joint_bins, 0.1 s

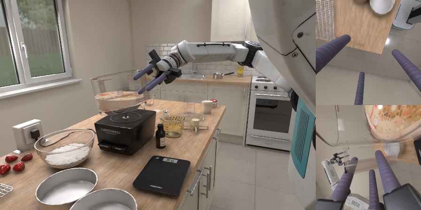R joints 122 56 72 115 -36 -32 31, 599 -11 1258, 32 86 -40, 46 -51 -73, 52. L joints 148 28 -9 43 35 -126 -43, 621 556 1336, 4 -15 -99, -89 -45 4, 116. Torso joints 767. Camera 253 599 1388, 41 -87 -27, -91 -42 -2

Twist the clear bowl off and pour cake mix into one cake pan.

117 127 139 124 146 115 115 103 128 128 128 128 128 128 128 255 128
